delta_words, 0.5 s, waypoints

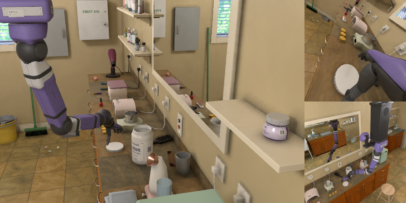R -245 856 1668, 2 100 4, 25 -4 97, 93, tips 15 -27 114, 21 118 110, 4 120 113, -12 123 108, -29 115 87. Base. Camera 925, 0 35 94, 100 0 0

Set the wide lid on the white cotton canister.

R right 8 down 57 away 4 tipnear 3 tipleft 1t500503502i500499501m500499501r500496503l500499501 B500500500
